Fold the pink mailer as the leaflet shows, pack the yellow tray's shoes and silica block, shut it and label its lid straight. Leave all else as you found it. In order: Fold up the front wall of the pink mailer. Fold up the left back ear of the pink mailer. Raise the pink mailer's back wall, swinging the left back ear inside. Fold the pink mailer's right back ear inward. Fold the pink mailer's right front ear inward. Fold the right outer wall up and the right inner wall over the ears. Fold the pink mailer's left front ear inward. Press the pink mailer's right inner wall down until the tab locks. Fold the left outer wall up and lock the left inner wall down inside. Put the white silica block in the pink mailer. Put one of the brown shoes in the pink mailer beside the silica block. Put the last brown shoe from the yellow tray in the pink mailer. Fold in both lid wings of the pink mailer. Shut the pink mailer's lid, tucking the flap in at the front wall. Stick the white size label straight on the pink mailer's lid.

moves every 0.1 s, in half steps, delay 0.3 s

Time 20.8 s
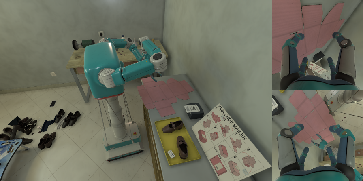C542 R513667499517598499456509589081t500449623i543500623m500543623r457500623e523614431 L539729545565573478544487589092t500556625i550500626m500450626r450500626e465654608

R513582480500482486500t500509500 L509508484509498511500
R513582480497480485500i487500498m500487498r513500498e506554484 L509508482509498511500
R514580481497480485500t500502500i499500500m500499500r501500500 L509508482511498512500i501500500m500498500r498500500
R514580481499480484500t500507499i491500498m500491498r509500498 L509506484511496512500
R511582481499480484500t500502500i505500501m500505501r495500501 L509506484512496511500
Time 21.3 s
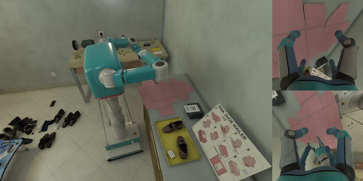C542 R517690494531595502442517579059t500461623i533500623m500533623r467500623e525626426 L542732541557581486544484588114t500564623i564500623m500437623r437500623e474650599

R503584483499480484500 L509508484511498509500
R494584487499478484500 L511508483509498511500
R482582491499480484500 L511508483511498512500
R469578497498484487500 L511506483511498512500
R456574503499486488500 L509508484509498511500
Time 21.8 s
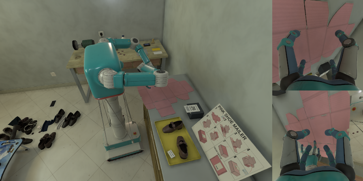C542 R520711490542590507432527568059t500464623i536500623m500536623r464500623e525639424 L545735537549587495544480588115t500564623i564500623m500435623r435500623e481648588

R447568507499488491500 L509508484509498511500
R439560509499490491500 L507506486509498511500
R434556513499490491500 L507504486508498509500
R437550513500490493500 L507504488507498507500
R443544511500492493500 L504504492506498506500
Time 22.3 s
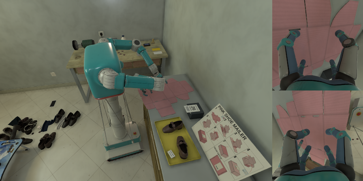C542 R508730491550586512426535558060t500464623i537500623m500537623r463500623e521655432 L547737533540592504545477586115t500564623i564500623m500436623r435500623e485649577

R457532507499494496500 L503502493505498504500
R469522504499496496500 L502502492504500502500
R482512502 L501500494501500502500
R492502503500498500500
hold
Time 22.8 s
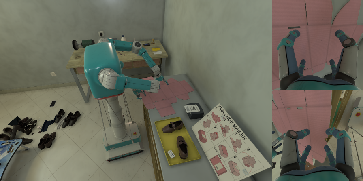C542 R495741493554583515425539553060t500464623i537500623m500537623r463500623e514667441 L549739531535593509545475586115t500564623i564500623m500436623r435500623e487651570

hold
hold
hold
R499496498
hold
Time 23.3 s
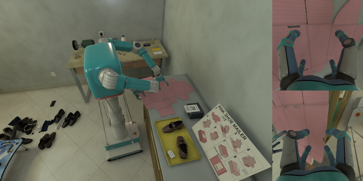C542 R495742494554583515424539552060t500464623i537500623m500537623r463500623e514668441 L549739531534593509545475586115t500564623i564500623m500436623r435500623e487651570

R499496498 L499498498
hold
hold
hold
R498520501 L494514502
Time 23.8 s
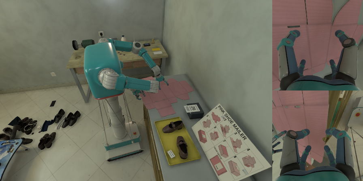C542 R495742494554583515424539552060t500464623i537500623m500537623r463500623e514667441 L549739531534593509545475586115t500564623i564500623m500436623r435500623e487651570

R500542500 L488532503
R508550502e488520503 L486538504e495520489
R521542506 L489530502e498516489
R533518510 L493526500
R538486511i499500500m500499500r501500500 L496524501
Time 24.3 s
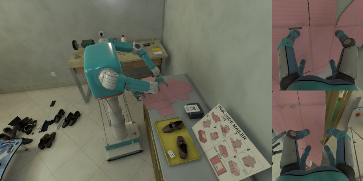C542 R496749494554583515424539552060t500464623i537500623m500537623r463500623e512671441 L547745532534593509545475586115t500564623i564500623m500436623r435500623e486654569

R533452510t500506499i490500498m500490498r510500498 L498514501
R527430508t500515496i477500493m500479493r521500493 L498514501500500500500
R537422512t500525490i462500483m500465484r534500484
R545426513t500524489i463500481m500463481r533500482
R559438516t500492504i508500504m500507504r488500506
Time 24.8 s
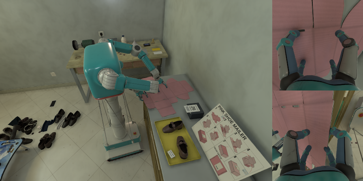C542 R503744496553583515424539552050t500469622i533500622m500533623r471500622e515665440 L547748531533594510545475586115t500564623i564500623m500436623r436500623e485657567

R568454520t500485508i521500510m500520510r479500511
R575478522t500484508i525500510m500524510r476500510e513464494 Li499500501
R575502522t500495503i515500505m500516505r490500504
R563522518t500500501i501500501m500509502r498500501
R548530514i496500499m500501500 Li500500501
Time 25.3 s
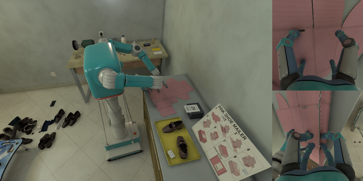C542 R518731500553583515424539552043t500472623i528500623m500529624r474500622e521652437 L547748531533594510545476586115t500564623i564500623m500436623r436500623e485657567

R535534510t500507498i485500496m500485496r511500497
R527530508t500509496i483500494m500479493r513500495
R517518503t500500499i496500499m500492498r501500500
R506504501t500501501i499500501m500496500r501500501
R494484494498500504500i501500502m500499501
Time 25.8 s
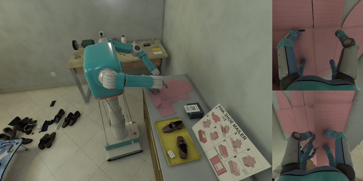C542 R530738504553583515424539552038t500477622i524500622m500528623r478500622e520655438 L547748531533594510545475586115t500564623i564500623m500436623r436500623e485657567

R479468490496500512500i501500502m500498501r501500501
R457460485493500522500t500499500i501500501m500501500r500500501 Li500500502
R438458483491500530500t500506497i491500496m500491497r510500496
R427464481489500534500t500514494i480500491m500481492r520500491 Li500500501m500499501
R426472479490500533500t500512495i482500492m500483493r517500492
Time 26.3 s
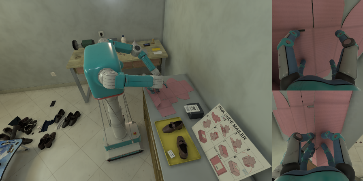C542 R526734502546588513421534551033t500478623i522500623m500524622r478500623e521651436 L547748531533594510545475586115t500564623i564500623m500436623r436500623e486657567

R437482482492500527500t500503499i494500498m500495498r505500498e504486495
R455486487494500521500t500490505i513500506m500511506r486500506 Lm500499500
R477492494i515500507
hold
R500498500498500501500 Li501500500
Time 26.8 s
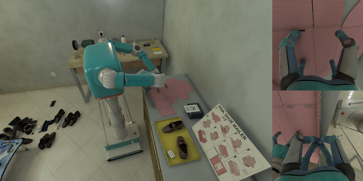C542 R508728497521598506414515549018t500483621i513500620m500515620r487500620e523647434 L547748531533594510545475586115t500564623i564500624m500436624r436500623e486657567

hold
hold
Lm500499499
hold
Li501500499
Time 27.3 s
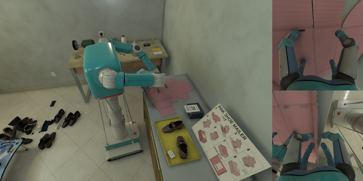C542 R507728497520598506414515549030t500478623i521500623m500521623r479500623e523646434 L547748531533594510545475586115t500564623i564500624m500436624r436500623e485657567

R501500502
hold
Li501500500
hold
Li501500501
R500506500t500506500i495500500m500495500r505500500 Lm500499501
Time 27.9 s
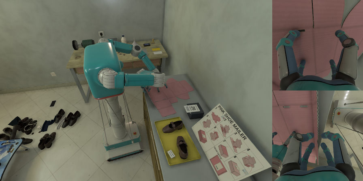C542 R508728497520598506414515549030t500478623i521500623m500521623r479500623e523647434 L547748531533594510545475586115t500564623i564500622m500436623r436500623e485657567

R499518498500496500500
R502530499t500506500i495500500m500495500
R511534502t500504500i495500500m500495500r505500500
R515534504t500505498i493500497m500493497r506500498
R513530506t500514492i480500489m500480489r519500489
R509522503t500505500i495500500m500495500r505500500 L496502505t500492500i492500500m500507500r509500500
R506510501t500500501i502500502m500504502r498500502 L494482509t500488500i488500500m500511500r512500500
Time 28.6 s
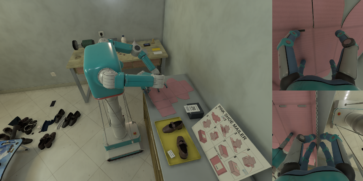C542 R509735497520598506413515548017t500485624i516500623m500516623r484500623e522651434 L547748531533594510545476586115t500564623i564500623m500436623r436500623e485657567

Rt500506496i488500493m500488493r512500494 L495460518496500498500i489500500r512500500
Rt500519485i471500474m500470474r529500476 L494444530487500499500t500493500i488500500m500511500r512500500
Rt500526476i463500459m500462459r536500461 L488448539478502503500t500496500i488500500m500511500r512500500
Rt500524479i465500463m500464462r536500463 L487460545468504507500t500496500i488500500m500511500r512500500
R489490498t500523480i466500465m500466464r535500464 L486472548465506509500t500495500i488500500m500511500r512500500
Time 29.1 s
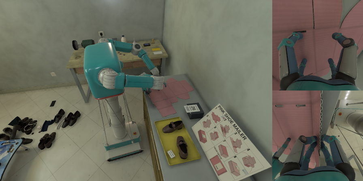C542 R511739498520598506413515548004t500492621i509500621m500510621r490500621e521653435 L546743534533594507545477586095t500553623i553500623m500445623r447500623e485651576

R476476497 L485476550463506510500t500493500i495500500m500510500r505500500
R464462500499506506500 L484476549463504510500t500492500i495500500m500505500r505500500
R452456503498514508500 L483476550464504507500t500491500m500504500
R446456505498518511500 L484478549464504507500t500497500i492500499m500507499r507500499
R444456506498518511500 L484478549465504509500t500485497i476500493m500525493r525500493
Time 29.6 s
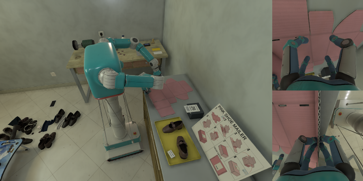C542 R508736498520598506414515548001t500493619i508500619m500507620r491500620e522651435 L542735546526594478549507587073t500546623i539500623m500460623r461500623e476649597

R449460503498516511500 L487480542471504507500t500497499i496500499m500504499r504500499
R453464502497516509500 L489484531477504505500t500498500i505500501m500495501r495500501
R465474502497512507500 L492490517485504503500i513500503
R482486502 L496494508493502500500
R496496501 Lm500497500
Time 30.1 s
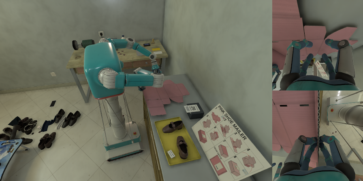C542 R494725499511599502421507561001t500493619i507500619m500507620r491500620e521650438 L538729557518585450550536579046t500534622i525500621m500474621r475500621e465656607

L499498498500500500500
hold
hold
hold
R497496499t500522482i466501465m500466464r535501464
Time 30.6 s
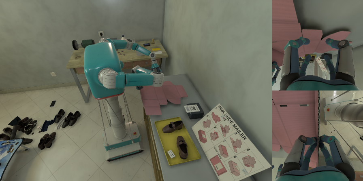C542 R491723499509600501423506564001t500493619i507500619m500507620r491500620e521650439 L538729559517582445550541576060t500537623i537500623m500464623r464500623e464657608

hold
hold
R497498499
hold
L497500499
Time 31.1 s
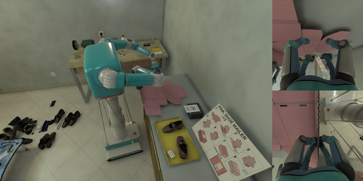C542 R491723499509600501423506564001t500493619i507500619m500507620r491500620e521650439 L538729559517582445550541576060t500537623i537500623m500463623r464500623e464657608

L497514499e506504494
L499534498
Ri466501464m500466463r535501464 L498556497
L497574495
L499572491
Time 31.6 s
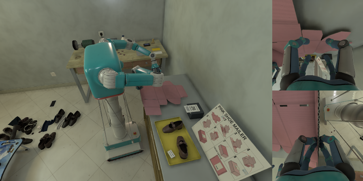C542 R491723499509600501423506564001t500493619i507500619m500507620r491500620e521650439 L538731559517582445550540576060t500537623i537500623m500463623r463500623e465658606

Ri466501464r535501464 L499556484500498500500
Ri466501464r535501464 L500530471
R497500499i466501464r535501464 L502508460
R494518499501500494500i466501464r535501464 L503498455e515496483
R492538496502500489500i466501464r535501464 L502496460
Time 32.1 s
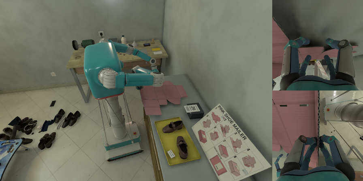C542 R491723499509600501423506564001t500493619i507500619m500507620r491500620e521650439 L538748556517582445550541576060t500537623i537500623m500463623r463500623e466669598

R489548495502500484500i466501464r535501464 L502496477
R491550497503498483500i466501464r535501464
R493544500502498489500t500523480i466500466m500466465
R497534499i467500466
R497518499t500517487i474500477m500474477r528500476 Li499500500
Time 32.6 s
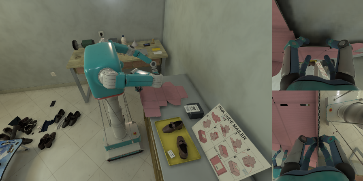C542 R490732499517598502424512564001t500493619i508500619m500507620r491500620e518656442 L539749547517582445550541576060t500537623i537500623m500463623r463500623e469669594

Rt500502498i492500495m500492495r509500494
Rt500491504i508500503m500508503r493500502
Rt500489504i511500504m500511504r490500503
Rt500488504i512500504m500512504r489500503
Rt500493502
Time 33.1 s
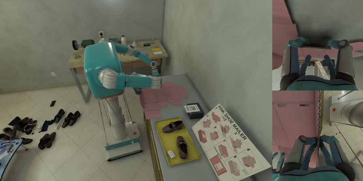C542 R489738499521598503424514564004t500491620i509500620m500509620r491500620e517659443 L539749547517582445550541576060t500537623i537500623m500463623r463500623e469669595

Rt500498501i502500501m500503501r498500501
Rt500501500i499500500m500499500
hold
hold
hold
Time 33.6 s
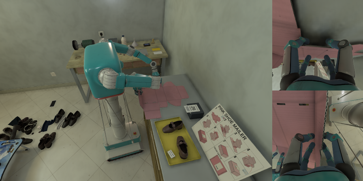C542 R489738498520598503424514564025t500481624i519500624m500519624r481500624e517659443 L539749547517582445550541577060t500537623i537500623m500463623r463500623e469669595

Rt500497500i503500500m500503500r497500500
R499494498t500489500i511500500m500512500r488500500
R497490499t500480500i520500500m500520500r480500500
R497486499t500475500i526500500m500526500r474500500
R497484499t500473499i529500499m500529499r472500499
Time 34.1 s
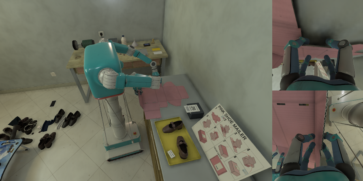C542 R489738498520598503424514564025t500480624i519500624m500519624r481500624e517659443 L539749547517582445550541577060t500537623i537500623m500463623r463500623e469669595

R496482498t500472499i529500499m500530499r471500499
R494478499t500477499i525500499m500525499r475500499
R496476501i516500499
R494474499
R496472498
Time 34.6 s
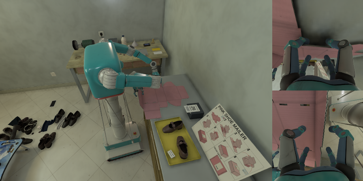C542 R489735498520598503424514563098t500443624i555500624m500555624r445500624e518657443 L539749547517582445550541577060t500537623i537500623m500463623r463500623e469669595

R500468500
R508470502498500501500
R516476502499500506500
R526486502500500507500
R531492503498500508500
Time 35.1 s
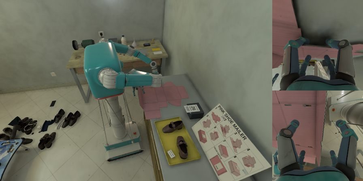C542 R489728498520598503424514564120t500433623i566500623m500566623r433500623e519652443 L539749547517582445550541577060t500537623i537500623m500463623r463500623e469669595

R532498505498500508500
R530500506499500510500e506492487
R531500503499500510500e506492487
R534500504500500507500
R531502503500500507500
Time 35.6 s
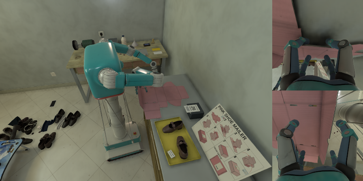C542 R496726499513599501423509563120t500433623i566500623m500566623r433500623e521650438 L539749547517582445550541577060t500537623i537500623m500463623r463500623e469669595

R531504503498500508500
R529508505499500510500
R528512506499500510500
R524516503
R521520503499500503500
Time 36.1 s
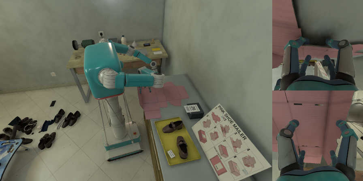C542 R506727501504600500423503563120t500433623i566500623m500566623r433500623e522650435 L539749547517582445550541577060t500537623i537500623m500463623r463500623e469669595

R516524502
R513526501
R510528501
R506530501
R503530501
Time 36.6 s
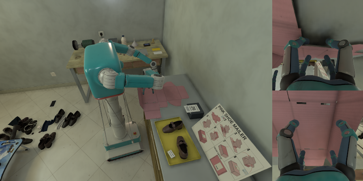C542 R511733501500600500423500563120t500433623i566500623m500566623r433500623e521653435 L539749547517582445550541577060t500537623i537500623m500463623r463500623e469669595

R503528501
R502526499
R500524500
R500522500
R500518500
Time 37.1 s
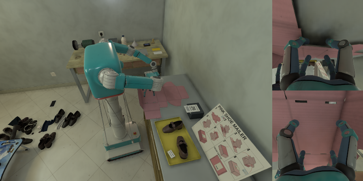C542 R513741501500600500423500563120t500433623i566500623m500566623r433500623e519658436 L539749547517582445550541577060t500537623i537500623m500463623r463500623e469669595

R502516499
R502512499
R500506500
hold
hold
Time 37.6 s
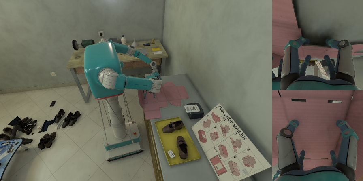C542 R514748501500600500423500563120t500433623i566500623m500566623r433500623e517662437 L539749547517582445550541577060t500537623i537500623m500463623r463500623e469669595

hold
hold
R498502501
R500508500
R499514498
R499518498 Lt500499500i498500500m500501500r502500500
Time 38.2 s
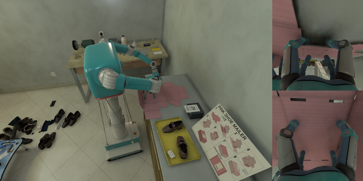C542 R514748502500600500423500563120t500433623i566500623m500566623r433500623e517662438 L539749547517582445550541577060t500537623i537500623m500463623r463500623e469669595

R500520500 L496494498502504496500i499500500r501500500
R500520500 L495488496503510491500
R497514499 L495482496503516483500t500495499i493500499m500507499r507500499
L497480495504518481500t500499500i499500500m500501500r501500500
Rt500501501i499500501 L498472487504514478500t500489497i485500496m500515496r515500496
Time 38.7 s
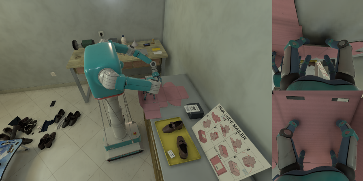C542 R514752502501600500423501563121t500433623i567500623m500567623r433500623e516665439 L538748547518582446554538575059t500536623i536500623m500464623r464500623e468668596

L500462474503508479500t500482494i476500491m500524491r524500491
L500458457502504484500t500475490i467500484m500533484r533500484
R498514497 L503464443t500485494i479500490m500519491r520500490e522470493
Ri498500501 L508480432503500498500t500511505i515500506m500484507r483500507e533474473
L508496425504498499500t500516508i519500509m500478510r478500510e537486458
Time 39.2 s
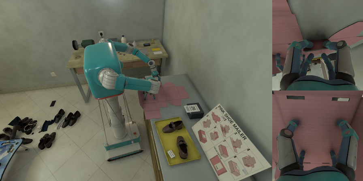C542 R514752502501600499423501563121t500433623i567500623m500567623r433500623e516665439 L538740542527580446567525570020t500519618i516500617m500486616r487500616e467664601

Rt500502500 L507516431506498501500i520500508m500478508r475500510e533500452
L505530446506498501500t500504502i515500505m500491503r491500503
Rr500500501 L503532462506500501500m500501500r499500500
Rt500502501 L502528474t500499500m500504499r504500499
L501518487i502500500
